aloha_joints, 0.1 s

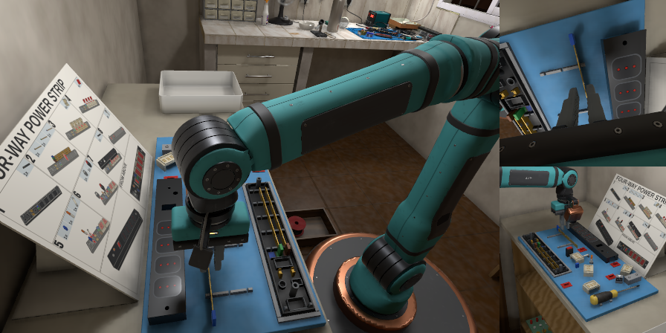R joints -19 -2 105 0 77 102, 605 186 69, 0 0 -100, 99 11 0, 14. Camera 601 490 514, -12 -78 -61, -99 9 9
[-0.330, -0.028, 1.828, -0.002, 1.342, 1.788, 0.12]

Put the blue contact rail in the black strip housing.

[-0.329, -0.027, 1.831, -0.001, 1.338, 1.782, 0.12]
